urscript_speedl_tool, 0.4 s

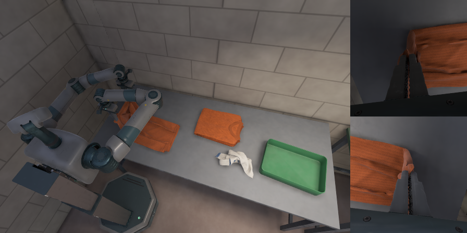R -543 1072 768, 0 100 0, -93 0 38, 3. L -459 1072 982, 1 100 0, 93 -1 -37, 4. Base. Camera 1342, -8 81 58, 100 10 0

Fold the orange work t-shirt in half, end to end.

speedl(in_tool([0.000, -0.008, 0.000, -0.01, 0.00, 0.00]), a=5) # right
rq_move(253) # right
speedl(in_tool([0.001, 0.009, 0.000, 0.01, 0.00, 0.00]), a=5) # left
rq_move(251) # left
set_base([-0.006, -0.260, 0.002])
